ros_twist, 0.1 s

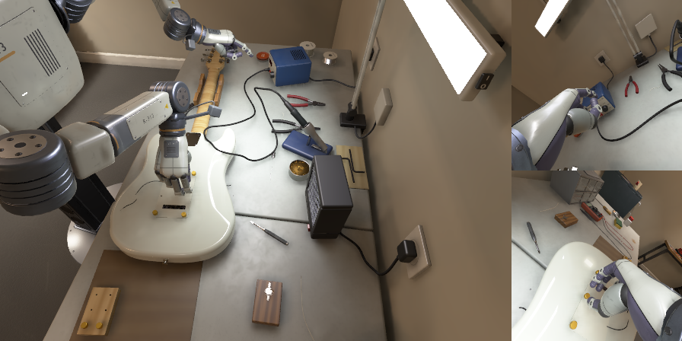R 489 -52 104, 0 0 -100, 31 -95 0, 17, tips 15 30 125, 24 63 125, 6 63 125, -10 40 66, -21 39 59. L 430 465 137, 32 20 -93, -79 -48 -37, 0, tips 33 -78 94, 29 -110 121, 5 -40 64, -10 -37 59, -22 -37 54. Base. Camera 791 -405 716, -19 58 -79, 95 31 0

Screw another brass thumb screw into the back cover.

right_twist: {linear: {x: -0.022, y: -0.133, z: 0.036}, angular: {x: 0.00, y: -0.01, z: 1.62}}
right_gripper: {position: 0.017}
right_thumb: {thumb_x: 0.000, thumb_y: 0.000, thumb_z: 0.000}
right_index: {index_x: 0.000, index_y: 0.000, index_z: 0.000}
right_middle: {middle_x: 0.000, middle_y: 0.000, middle_z: 0.000}
right_ring: {ring_x: 0.000, ring_y: 0.000, ring_z: 0.000}
right_little: {little_x: 0.000, little_y: 0.000, little_z: 0.000}
left_twist: {linear: {x: 0.000, y: 0.000, z: 0.000}, angular: {x: 0.00, y: 0.00, z: 0.00}}
left_gripper: {position: 0.000}
left_thumb: {thumb_x: 0.000, thumb_y: 0.000, thumb_z: 0.000}
left_index: {index_x: 0.000, index_y: 0.000, index_z: 0.000}
left_middle: {middle_x: 0.000, middle_y: 0.000, middle_z: 0.000}
left_ring: {ring_x: 0.000, ring_y: 0.000, ring_z: 0.000}
left_little: {little_x: 0.000, little_y: 0.000, little_z: 0.000}
cmd_vel: {linear: {x: 0.000, y: 0.000}, angular: {z: 0.00}}
